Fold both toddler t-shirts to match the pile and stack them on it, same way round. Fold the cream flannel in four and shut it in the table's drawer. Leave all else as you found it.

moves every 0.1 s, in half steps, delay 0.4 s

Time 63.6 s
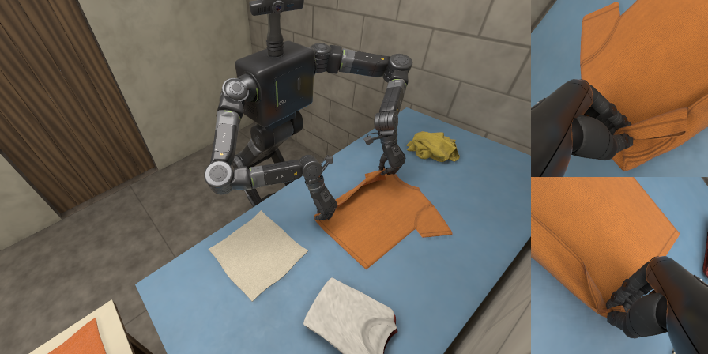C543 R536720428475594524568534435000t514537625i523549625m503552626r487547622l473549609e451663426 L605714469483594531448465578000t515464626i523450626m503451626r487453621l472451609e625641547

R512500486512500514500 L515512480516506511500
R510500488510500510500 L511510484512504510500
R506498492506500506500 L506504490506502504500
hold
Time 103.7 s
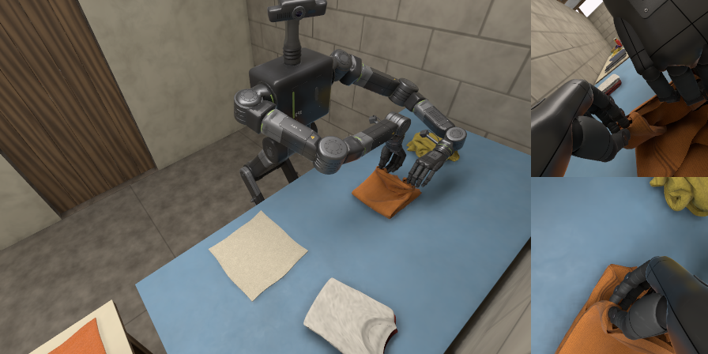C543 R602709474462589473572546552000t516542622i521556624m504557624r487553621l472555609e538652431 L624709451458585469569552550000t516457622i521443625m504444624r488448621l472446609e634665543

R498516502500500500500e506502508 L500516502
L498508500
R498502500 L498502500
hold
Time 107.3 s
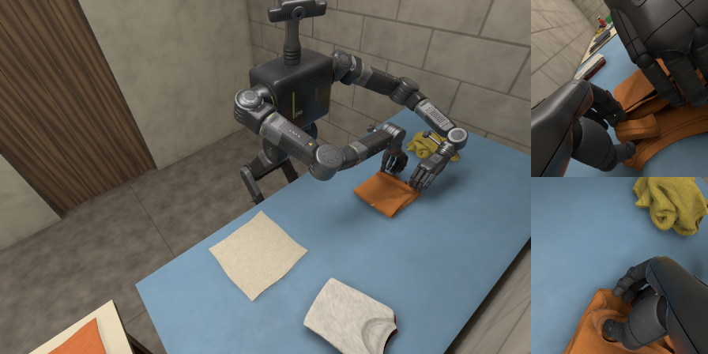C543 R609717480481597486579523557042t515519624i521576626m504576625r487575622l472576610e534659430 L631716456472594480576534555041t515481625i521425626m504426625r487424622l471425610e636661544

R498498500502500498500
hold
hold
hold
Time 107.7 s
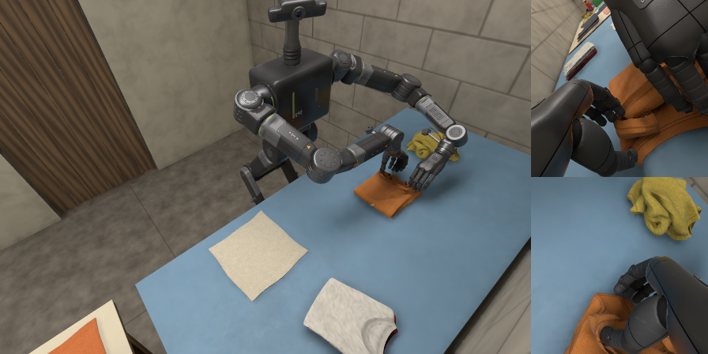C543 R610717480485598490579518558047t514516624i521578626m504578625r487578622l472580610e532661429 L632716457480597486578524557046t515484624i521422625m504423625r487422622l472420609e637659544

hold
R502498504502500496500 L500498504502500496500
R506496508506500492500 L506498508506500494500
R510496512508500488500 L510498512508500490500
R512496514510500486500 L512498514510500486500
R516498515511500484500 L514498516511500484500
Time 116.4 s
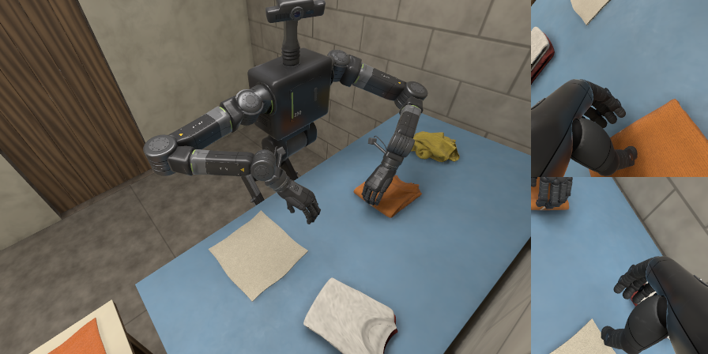C543 R512684400501600500594499466047t515516624i521578626m504578625r487578622l472580610e412629420 L586716443512599509578485560041t515481624i521425625m504425625r487424622l472422609e634658521

R500498500500502500500
hold
hold
R500498502
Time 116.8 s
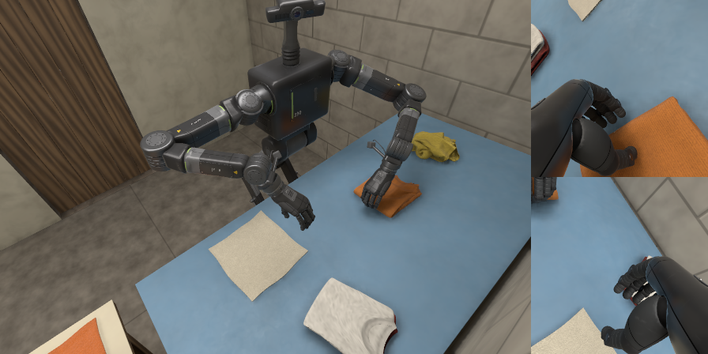C543 R509683395500600500593500463047t515516624i521578626m504578625r487578622l472580610e411628422 L586719443512599509578485560041t515481624i521425625m504425625r487424622l472422609e633659521

hold
hold
L502500502
L502502502
L502504504
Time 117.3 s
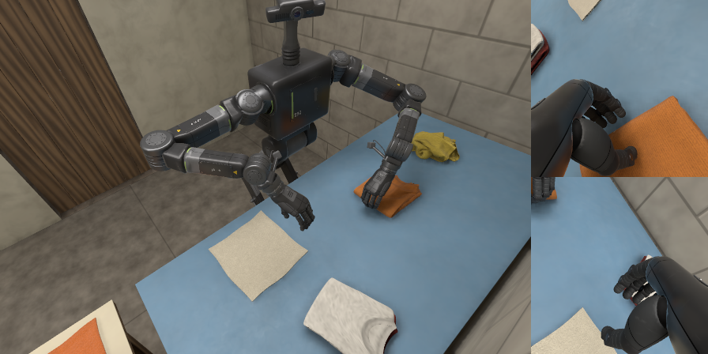C543 R509683395500600500593500463047t515516624i521578626m504578625r487578622l472580610e411627422 L586719443512599509578485561041t515481624i521425625m504425625r487424622l472422609e633659521

hold
L502504502
hold
L500504502
L500502502
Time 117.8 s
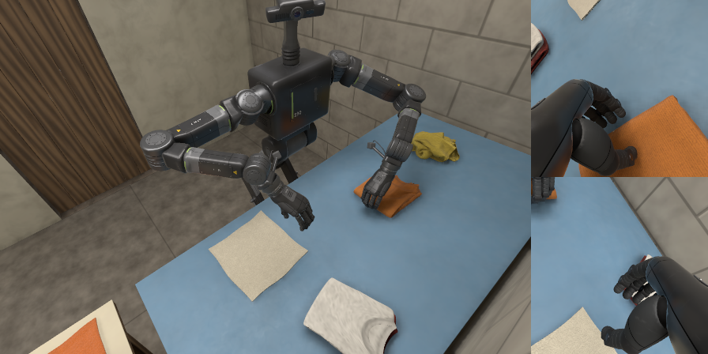C543 R509683395500600500593500463047t515516624i521578626m504578625r487578622l472580610e411627422 L586720444512599509578485561041t515481624i521425625m504425625r487424622l472422609e633660521

L500504502
L502502502
L502504504
hold
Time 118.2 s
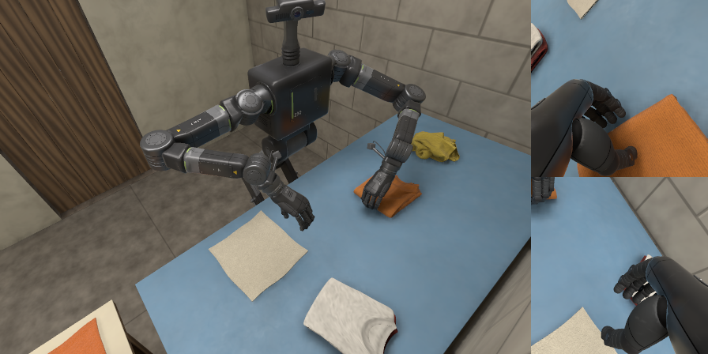C543 R509683395500600500593500463047t515516624i521578626m504578625r487578622l472580610e411627422 L586721444512599509578485561041t515481624i521425625m504425625r487424622l472422609e633660521

L502502502
L502502502
hold
L502502502
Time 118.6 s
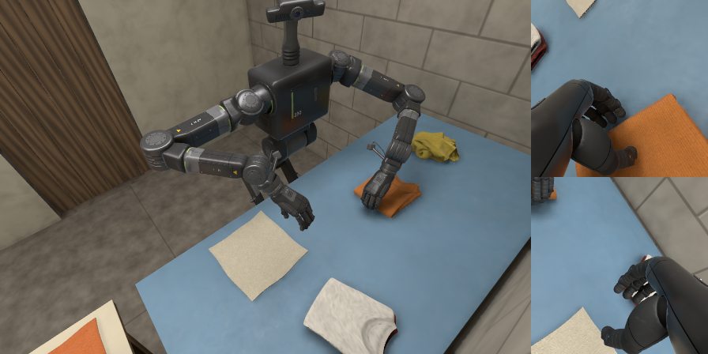C543 R509683395500600500593500463047t515516624i521578626m504578625r487578622l472580610e411627422 L586722444512599509578485561041t515481624i521425625m504425625r487424622l472422609e633660522

L502504502
hold
hold
hold
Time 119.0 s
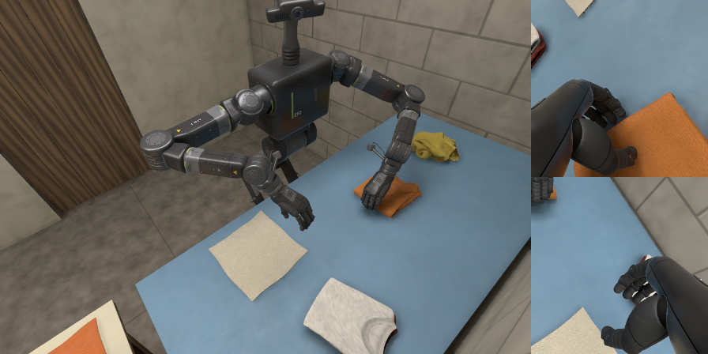C543 R509683395500600500593500463047t515516624i521578626m504578625r487578622l472580610e411627422 L586722444512599509578485561041t515481624i521425625m504425625r487424622l472422609e633661522

L502498502498500502500
L502502502496500504500
L502504504494500508500
L504506504492500510500
L504506504492500510500
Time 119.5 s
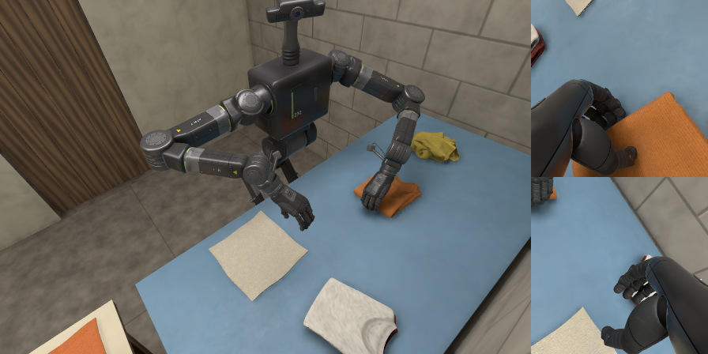C543 R509683395500600500593500463047t515516624i521578626m504578625r487578622l472580610e411627422 L586723444511599508578486561041t515481624i521425625m504425625r487424622l472422609e632661522

L502506502
hold
Lt500501500
hold
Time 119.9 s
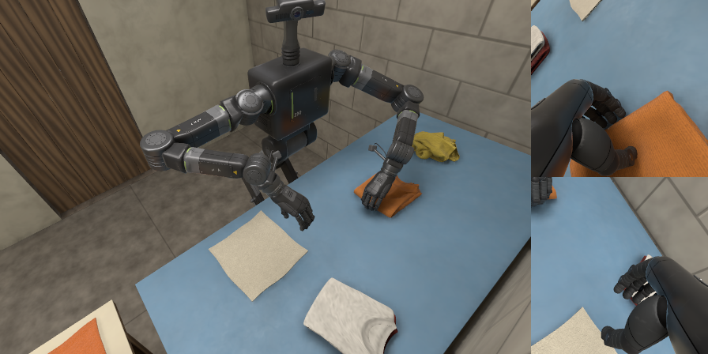C543 R509683395500600500593500463047t515516624i521578626m504578625r487578622l472580610e411627422 L586724444505600504579493561041t515481624i521425625m504425625r487424622l472422609e633663525

hold
Lt500501501
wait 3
Lt500497500i500503500m500502500r500503500l500503500
L504504504t500494500i500505500m500505500r500505500l500505500
L506504506i500505500r500505500l500505500
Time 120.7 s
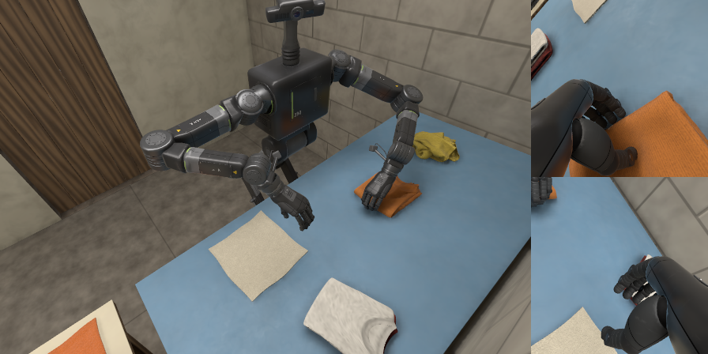C543 R509683396500600500593500463047t515516624i521578626m504578625r487578622l472580610e411627422 L586724444505600504579494561041t515482625i521425625m504425625r487424622l472422609e633663526

L508502508t500494499i500505500m500505500r500505500l500505500
Lt500494499i500505500m500505500r500505500l500505500
L506502506t500495500i500505500m500505500r500505500l500505500
L506502506i500505500m500505500r500505500l500505500
L506502508t500496500i500505500m500505500r500505500l500505500
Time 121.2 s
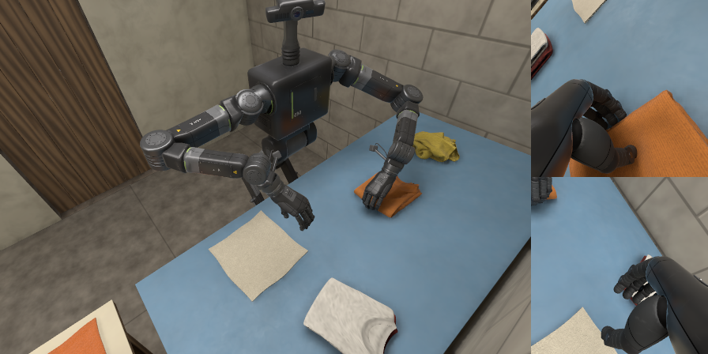C543 R509683396500600500593500463047t515516624i521578626m504578625r487578622l472580610e411627422 L587724444505600504579494561033t515478625i521429625m504430625r487429622l472427609e633663526

L506504508t499495500i500505500m500505500r500506500l500505500
L506504506t500495500i500505500m500505500r500506500l500505500
L506502506t500495500i500505500m500505500r500506500l500505500
L508502508t500495500i500506500m500505500r500506500l500505500
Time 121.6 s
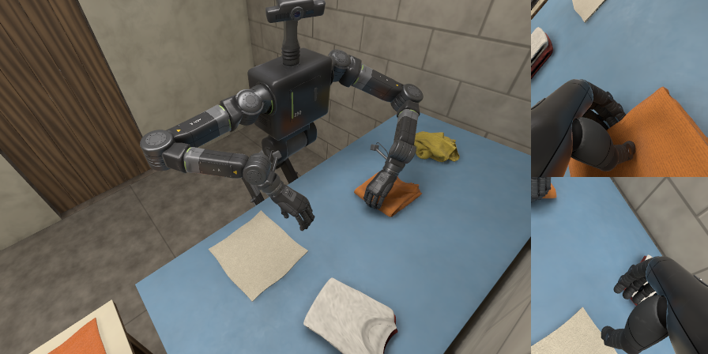C543 R509683396500600500593500463047t515516624i521578626m504578625r487578622l472580610e411627422 L588724445505600504579494561022t516473625i521436625m504436625r487435622l472433609e633662527

L508504508t500494500i500506500m500505500r500506499l501505500
Lt500494500i500506500m500505500r500506499l501505500
Lt500494499i500507499m500506499r500506500l500505500
L502502504t500493499i500508498m500507499r500505500l500505500
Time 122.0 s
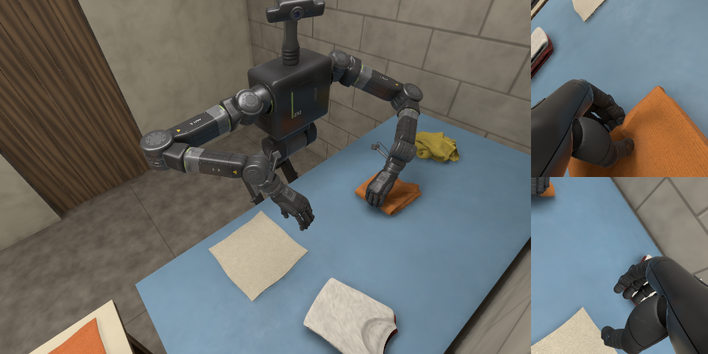C543 R509683396500600500593500463047t515516624i521578626m504578625r487578622l472580610e411627422 L589724446505600504579494561012t515469625i521441626m504442625r487442622l472440609e634662528

Lt500497499i500508498m500507499r500505500l500505500
L502504502m500507499l500504500
Lt500490497m501503498l500503500
Lt501482495i499508497m501504497
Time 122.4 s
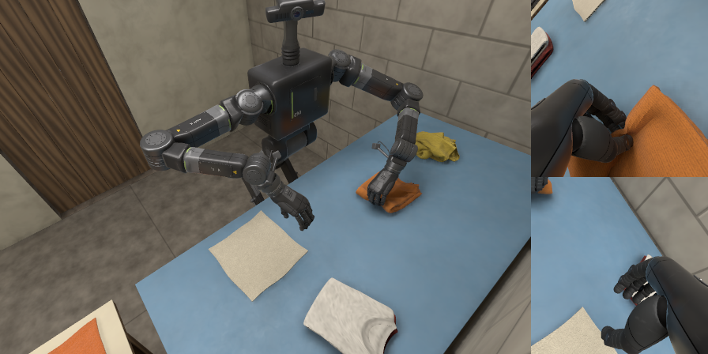C543 R509683396500600500593500463047t515516624i521578626m504578625r487578622l472580610e411627422 L589724446505600503579494561004t516465625i521446626m504446626r487449622l472446609e634662529

Lt501476492i498510496m501505497
hold
hold
hold
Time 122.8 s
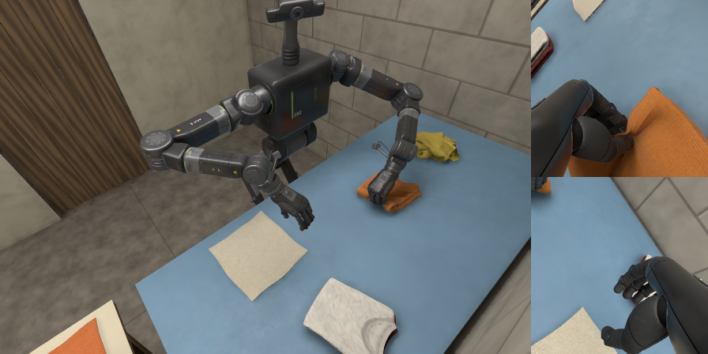C543 R509683395500600500593500463047t515516624i521578626m504578625r487578622l472580610e411627422 L589724446505600503579494561002t516466625i522449626m504449626r487452622l472451609e634662529

Li499512495
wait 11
L502492502
L502484504498498502500
L504474504
L504468504498498502500
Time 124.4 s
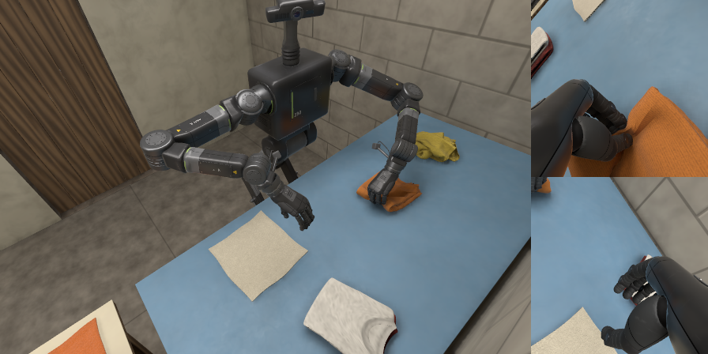C543 R509683396500600500593500463047t515516624i521578626m504578625r487578622l472580610e411627422 L589724446505600503579494561000t516464625i520448626m504449626r487452622l472451609e634662529

L504460504
L506456506498498502500
L508454508
L510452508498498504500
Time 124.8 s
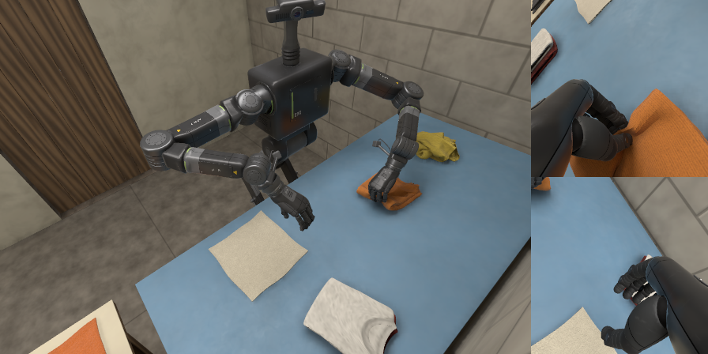C543 R509683395500600500593500463047t515516624i521578626m504578625r487578622l472580610e411627422 L590719447504600503578495562000t515463625i520448626m504449626r487453622l472451609e635661530

L512454510
L514454510498498502500
L514456512498498502500
L516458513
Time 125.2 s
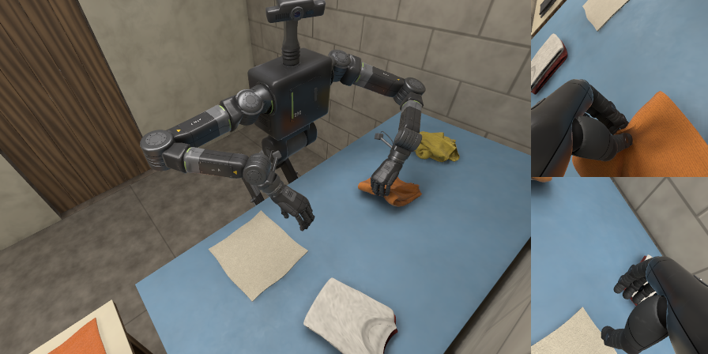C543 R509683395500600500593500463047t515516624i521578626m504578625r487578622l472580610e411627422 L591711448502600502578497563000t515463625i520448626m504449626r487453622l472451609e636657532

L518462513500498502500
L518466511500498502500
L514474512
L512478510
